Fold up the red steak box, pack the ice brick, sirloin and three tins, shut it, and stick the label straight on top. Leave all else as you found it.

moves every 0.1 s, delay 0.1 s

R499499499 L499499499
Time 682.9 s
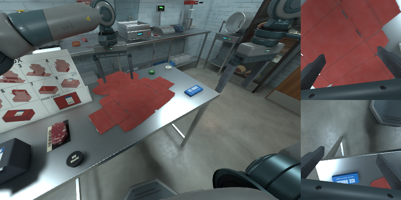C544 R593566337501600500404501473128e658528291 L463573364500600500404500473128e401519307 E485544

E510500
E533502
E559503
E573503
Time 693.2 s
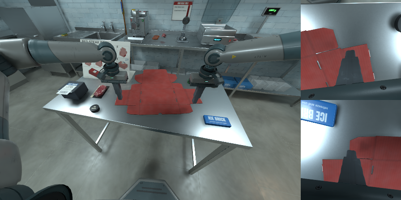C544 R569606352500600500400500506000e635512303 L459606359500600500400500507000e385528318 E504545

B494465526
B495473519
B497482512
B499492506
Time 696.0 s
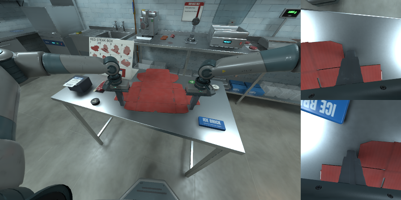C544 R569621353500600500400500506000e633520307 L459621360500600500400500507000e385537323 E504545

R490499500 L511500499
L509500498
R497498499 L507499498
R497493499500500501500 L506494498e505494502
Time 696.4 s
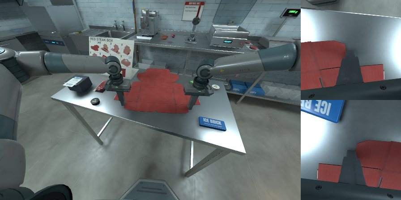C544 R567621352501600500400501506000e632519308 L461620360499600500400499506000e387536324 E504545

R497487499 L506488498e504492501
R495480500 L507481498
R492477499 L508477498
R489476499 L510476498
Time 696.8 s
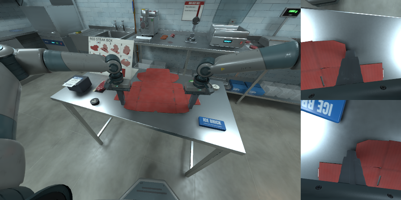C545 R567618352501600500400501507000e631518307 L461618359499600500400499506000e387534323 E504545

R487477500 L512476498
R486478500e491489502 L514478498
R487483500 L513483498
R501496499 L499496499
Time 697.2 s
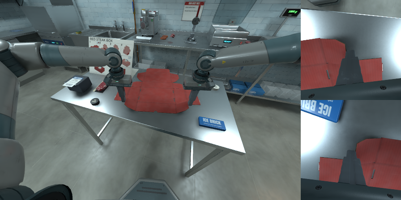C544 R564610353501600500400501507000e630514307 L464611359499600500400499507000e388530324 E504545

R516512498 L484512500
R520528498 L479528501
R515535498e509521502 L485535500
R503528498e499514507 L497528499
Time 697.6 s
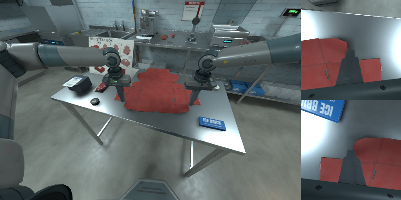C544 R568614352500600500400500506000e633517306 L461614359500600500400500507000e385534322 E504545

R494515499 L506514498
L510494498e511494506
R495500499 L512479498
L517469498
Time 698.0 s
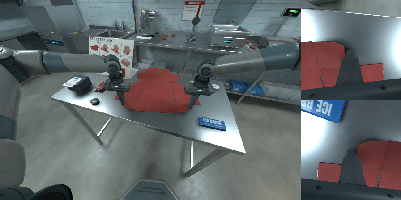C545 R567619352500600500400500507000e631518307 L462618359500600500400500507000e387534323 E504545

L526466497
L536470496
L544478496500500499500
L550490496500500493500
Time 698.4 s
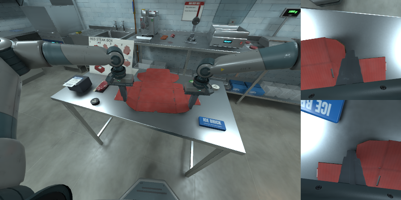C544 R567619353501600500400501507000e631518308 L470608359500600500400500507000e394528327 E504545

L551501495499500487500e515511511
L547512495499500483500e504520507
L542520495499500482500e501526506
L533528496499500485500e501530506
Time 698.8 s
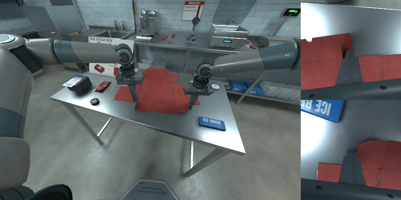C545 R566619352500600500400500506000e631518307 L486609358512599499401513507000e398533330 E504545

L525530497499500490500e503526506
L515526498500500494500e504521505
R499498499 L508518499
R497489499 L504510499
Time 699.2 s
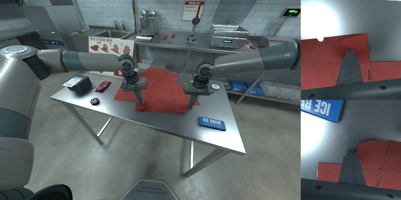C545 R566619352500600500400500506000e631518307 L493617357523597498403523507000e398538331 E504545

R493478499
R485470500
R476467501
R466471503e475483511
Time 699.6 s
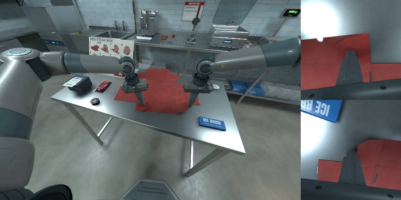C544 R564613353500600500400500507000e629515308 L494618358524597499403524507000e398540332 E504545

R458478503500500501500e469486516
R452490504501500507500e477497515
R450501504501500513500e489511513
R453512503501500517500e499522511
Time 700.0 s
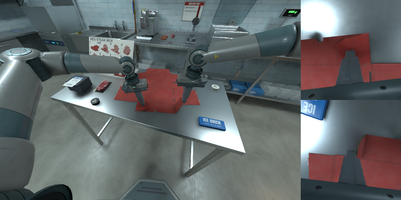C544 R551607354497600500400497507000e622512312 L494618358524597499403524507000e399540332 E504545

R458521503501500518500e504529510
R467528502501500515500
R476530501501500510500
R485526500501500506500
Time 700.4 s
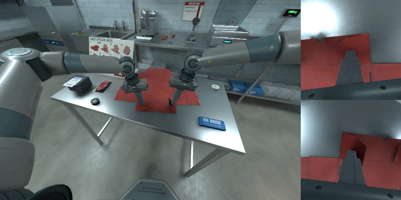C544 R538612355481598501402481507000e622518315 L494618358524597499403524507000e399540332 E504545

R492519500
hold
R499502499 L501502499
R502485499500500498500 L499486499500500502500
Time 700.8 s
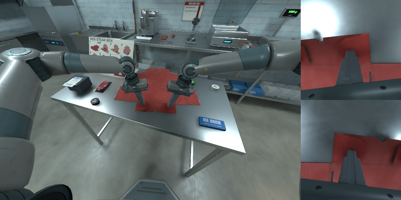C544 R535618355476597502403476506000e622523317 L494618358524597499403524507000e399540332 E504545

R504466499499500496500e494476495 L498467499500500504500
R504448499499500493500e491466493 L497449499501500506500
R505442500500500493500e489465493 L495442500501500507500
R513456516500500494500e492480497 L489456517
